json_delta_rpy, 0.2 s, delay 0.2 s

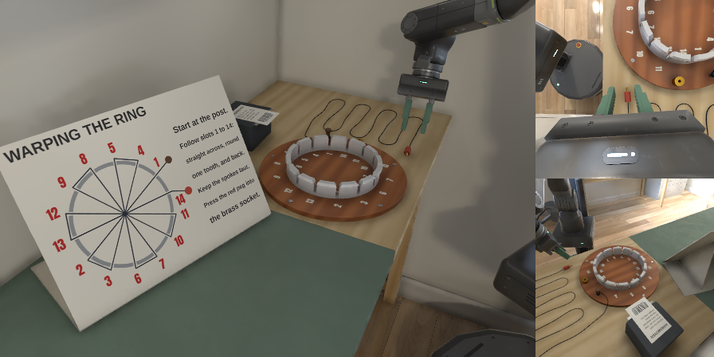R 491 64 82, -25 38 -89, 84 55 0, 34. Camera -130 921 598, 68 -47 -56, -56 -83 1

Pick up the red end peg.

{"arm": {"position": {"x": 3.7, "y": -3.8, "z": -16.6}, "rotation": {"roll": -2.8, "pitch": -1.4, "yaw": 0.5}, "grip": 0.27}}
